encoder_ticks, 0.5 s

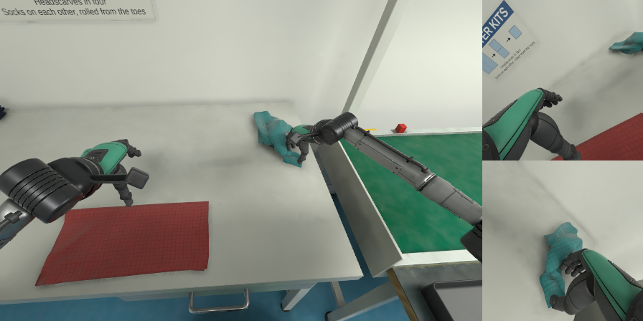R joints 47 43 -49 82 45 -50 19, 617 -242 810, 5 2 -100, 98 21 5, 52, tips 15 13 124, 21 80 125, 4 80 126, -13 81 122, -28 83 110. L joints 12 50 -20 138 15 -76 49, 456 201 937, 26 0 -96, -96 -1 -26, 96, tips 15 13 123, 21 -106 124, 4 -106 125, -12 -107 122, -28 -104 103. Torso joints 266. Base. Head -6 41. Camera 127 -8 1319, 68 -7 -73, -10 -100 1
2581,2540,1496,2979,2560,1484,2261,52,15,13,124,21,80,125,4,80,126,-13,81,122,-28,83,110,2179,2622,1824,3619,2219,1187,2600,96,15,13,123,21,-106,124,4,-106,125,-12,-107,122,-28,-104,103,266,0,0,2048,1983,2517

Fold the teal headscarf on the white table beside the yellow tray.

2571,2526,1491,2951,2553,1509,2253,52,15,14,124,21,80,125,4,80,126,-12,80,122,-28,83,109,2182,2621,1822,3617,2219,1186,2599,96,15,12,123,21,-106,124,4,-106,125,-12,-107,122,-28,-105,102,266,0,0,2048,1984,2519
